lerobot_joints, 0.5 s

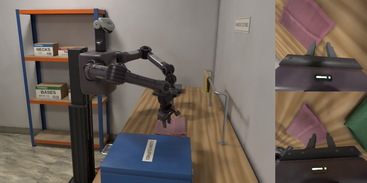R joints 102 50 -118 99 -49 19 -6, 509 -158 84, 4 42 -90, -52 -77 -38, 33. L joints 104 50 -121 99 -47 20 -6, 509 162 84, 3 -43 -90, -52 76 -38, 35. Torso joints 687. Base. Camera 599 -1599 674, -18 95 -26, 98 18 0
{"right_j1.pos": 101.6, "right_j2.pos": 50.0, "right_j3.pos": -118.1, "right_j4.pos": 99.0, "right_j5.pos": -48.7, "right_j6.pos": 18.8, "right_j7.pos": -6.1, "right_grip.pos": 30, "left_j1.pos": 103.7, "left_j2.pos": 49.7, "left_j3.pos": -121.1, "left_j4.pos": 98.8, "left_j5.pos": -47.0, "left_j6.pos": 20.2, "left_j7.pos": -5.6, "left_grip.pos": 31, "t1.pos": 687.3, "forward.pos": 0.0, "left.pos": 0.0, "turn_left.pos": 0.0}

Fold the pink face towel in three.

{"right_j1.pos": 103.5, "right_j2.pos": 46.2, "right_j3.pos": -114.9, "right_j4.pos": 102.6, "right_j5.pos": -58.9, "right_j6.pos": 14.2, "right_j7.pos": 16.0, "right_grip.pos": 33, "left_j1.pos": 105.4, "left_j2.pos": 46.3, "left_j3.pos": -117.7, "left_j4.pos": 102.8, "left_j5.pos": -57.0, "left_j6.pos": 15.4, "left_j7.pos": 16.6, "left_grip.pos": 31, "t1.pos": 687.2, "forward.pos": 0.0, "left.pos": -0.2, "turn_left.pos": 0.0}
